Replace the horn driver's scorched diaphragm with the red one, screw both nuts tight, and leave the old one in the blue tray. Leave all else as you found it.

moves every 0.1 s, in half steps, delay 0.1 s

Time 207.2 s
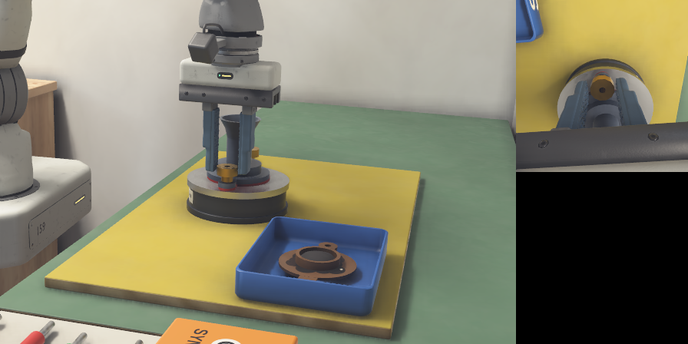C515 R492563477500600500401500512029e425465529

R500500500500416500500
R500500500500446500471
R500500500500490500500
R500500500500530500500
R500500500500570500500
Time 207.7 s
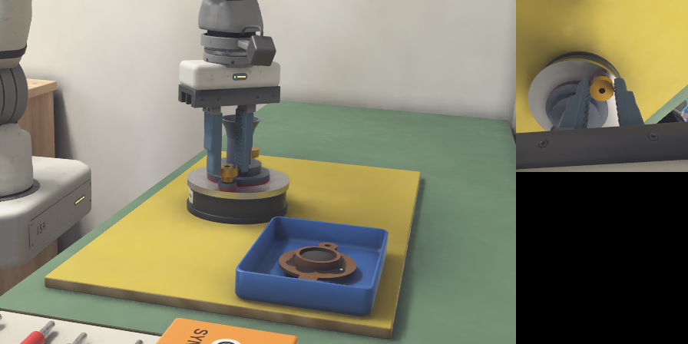C515 R491563477500600500412500453025e425465529

R500500500500598500500
R500500500500610500500
R500500500500612500500
R500500500500610500500
R500500500500606498500
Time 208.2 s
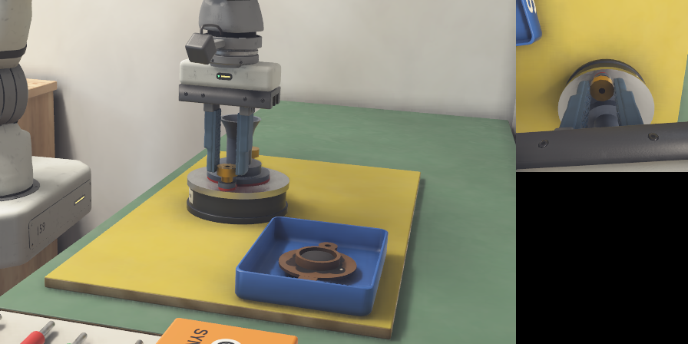C515 R491563477500600500406500535025e425465529

R500500500500584498500
R500498500500554498510
R500498500500510500504
R500500500500470500500
R500500500500432500500
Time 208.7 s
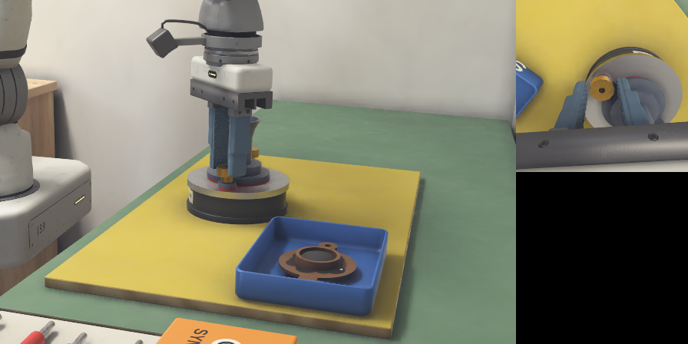C515 R491563477500600500443500582035e425465529

R500500500500404500500
R500500500500390500500
R500500500500388500500
R500500500498388500500
R500498500498394500500
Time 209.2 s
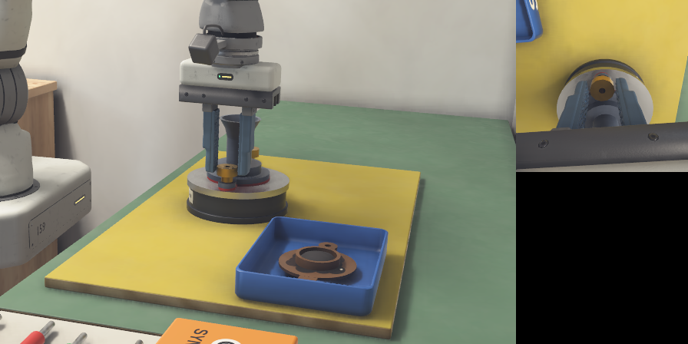C515 R491563477500600500401500512029e425465529

R500498500500416500500
R500500500500446500471
R498500500500490500500
R500500500500530500500
R500500500500570500500
